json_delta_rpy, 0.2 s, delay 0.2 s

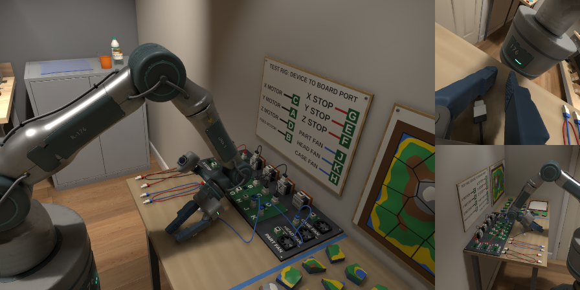R 376 88 22, -74 -44 -51, -58 80 16, 21. Base. Camera 431 -500 628, 9 87 -49, 100 -8 5

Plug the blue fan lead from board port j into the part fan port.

{"arm": {"position": {"x": 12.6, "y": 11.6, "z": 23.1}, "rotation": {"roll": -0.1, "pitch": 1.7, "yaw": -9.5}}}
